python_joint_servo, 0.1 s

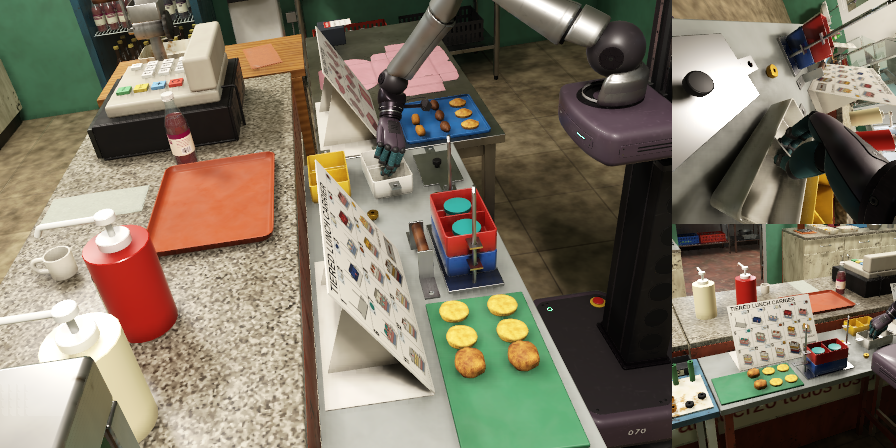R joints 33 64 -2 77 49 63 -173, 555 -183 34, 39 5 -92, -13 99 0, 0, tips 15 39 124, 24 51 125, 6 50 125, -10 41 58, -21 41 52. Torso joints 756. Base. Camera 688 1254 872, 1 -83 -56, -99 7 -13
arm.servo_j([0.582, 1.119, -0.032, 1.341, 0.863, 1.101, -3.011])
arm.gripper.move(0.000)
arm.move_thumb(0.015, 0.039, 0.124)
arm.move_index(0.024, 0.051, 0.125)
arm.move_middle(0.006, 0.050, 0.125)
arm.move_ring(-0.010, 0.041, 0.058)
arm.move_little(-0.021, 0.041, 0.052)
torso.move(0.756)
base.move(0.000, 0.000, 0.000)

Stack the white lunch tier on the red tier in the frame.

arm.servo_j([0.580, 1.078, -0.034, 1.359, 0.855, 1.116, -2.993])
arm.move_thumb(0.019, 0.071, 0.108)
arm.move_index(0.019, 0.034, 0.117)
arm.move_middle(0.004, 0.035, 0.115)
arm.move_ring(-0.011, 0.042, 0.057)
arm.move_little(-0.021, 0.042, 0.051)
